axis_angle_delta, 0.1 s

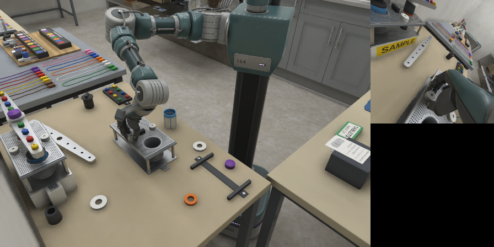R 504 -269 887, -1 0 -100, -27 -96 0, 18, tips 13 31 124, 24 63 125, 6 64 125, -10 43 56, -22 42 51. Base. Camera 1062 175 1458, -73 -33 -60, -40 91 -1

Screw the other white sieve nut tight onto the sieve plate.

position: 0.0 -0.1 0.0; rotation: -0.03 0.01 -1.00 18.0; gripper: 0.3; thumb: 0.3 1.2 -0.3; index: -0.1 -0.5 -0.2; middle: 0.0 -0.8 -0.3; ring: 0.0 0.0 0.0; little: 0.0 0.0 0.0
base: 0.0 0.0 0.0
